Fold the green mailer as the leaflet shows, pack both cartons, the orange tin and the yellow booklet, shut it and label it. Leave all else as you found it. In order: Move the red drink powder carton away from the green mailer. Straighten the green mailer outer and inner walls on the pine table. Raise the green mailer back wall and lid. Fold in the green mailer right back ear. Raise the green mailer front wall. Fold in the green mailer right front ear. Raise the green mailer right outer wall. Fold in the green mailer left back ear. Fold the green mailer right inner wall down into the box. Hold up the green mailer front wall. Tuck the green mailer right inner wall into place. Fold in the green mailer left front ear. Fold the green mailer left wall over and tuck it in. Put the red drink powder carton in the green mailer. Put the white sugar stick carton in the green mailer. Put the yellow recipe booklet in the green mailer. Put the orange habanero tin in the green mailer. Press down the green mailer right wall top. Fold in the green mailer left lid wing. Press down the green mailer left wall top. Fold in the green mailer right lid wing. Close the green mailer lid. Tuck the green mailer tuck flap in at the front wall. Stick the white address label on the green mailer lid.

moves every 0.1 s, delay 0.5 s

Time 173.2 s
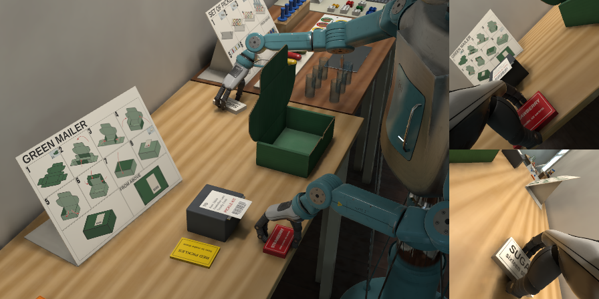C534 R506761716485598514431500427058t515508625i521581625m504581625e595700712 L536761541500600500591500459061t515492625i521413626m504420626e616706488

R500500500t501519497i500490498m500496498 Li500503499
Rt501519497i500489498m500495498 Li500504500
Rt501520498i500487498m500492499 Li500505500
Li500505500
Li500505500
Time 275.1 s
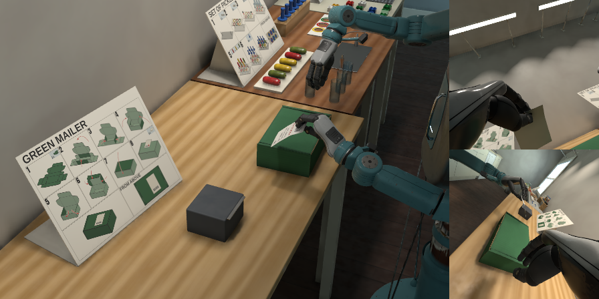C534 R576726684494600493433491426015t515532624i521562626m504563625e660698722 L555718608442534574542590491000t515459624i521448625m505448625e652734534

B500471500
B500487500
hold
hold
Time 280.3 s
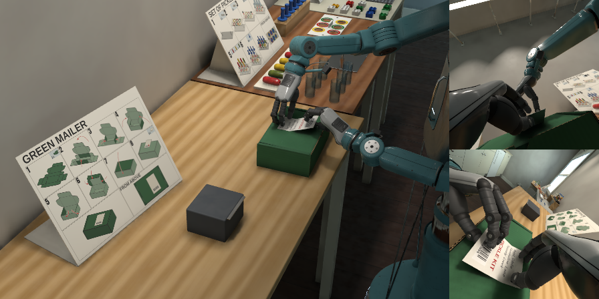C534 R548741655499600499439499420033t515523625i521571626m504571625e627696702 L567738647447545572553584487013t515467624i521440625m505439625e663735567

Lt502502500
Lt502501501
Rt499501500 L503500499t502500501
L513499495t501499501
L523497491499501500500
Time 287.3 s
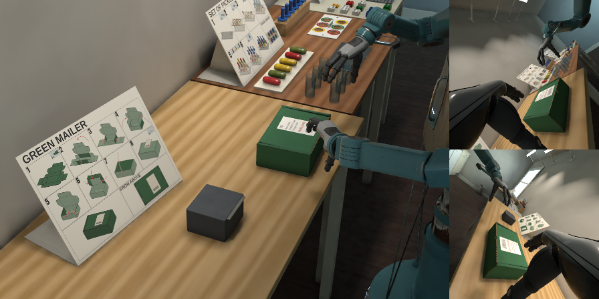C534 R594720681473595482421468447096t515488623i521606624m504606625e677708742 L564723588484585550526552419096t515512623i521394624m504394626e630678502

hold
hold
hold
hold
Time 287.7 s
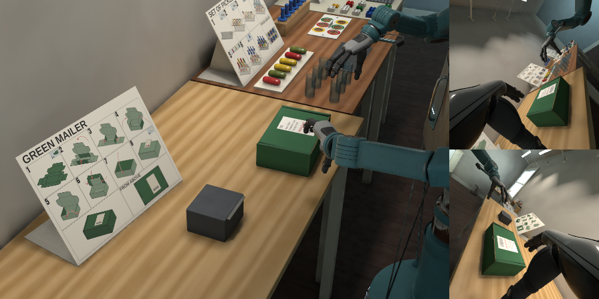C534 R595719684471594481421465449096t515488623i521606624m504606625e684706745 L562721584485586548526551418096t515512623i521394624m504394626e631677502

hold
hold
hold
hold
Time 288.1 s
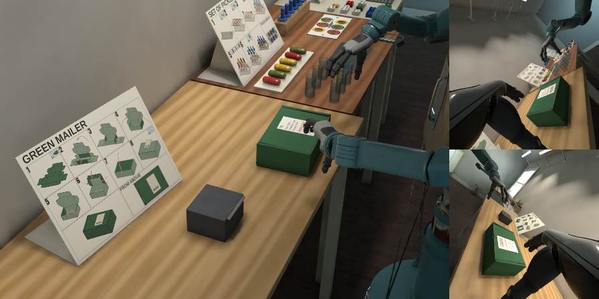C534 R596719684471594481421466449096t515488623i521606624m504606625e684706745 L562721584485586548526550418096t515512623i521394624m504394626e631677502

hold
hold
hold
hold
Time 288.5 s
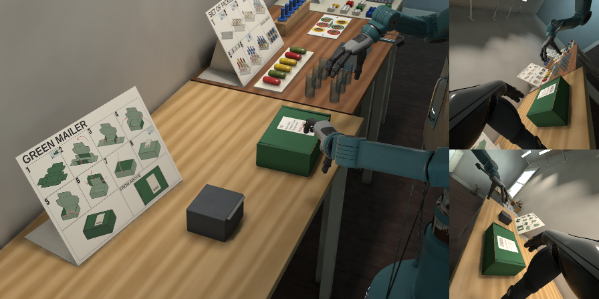C534 R596719684471594481421466449096t515488623i521606624m504606625e684706745 L562721584485586548526550418096t515512623i521394624m504394626e631677502

hold
hold
hold
hold
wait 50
done
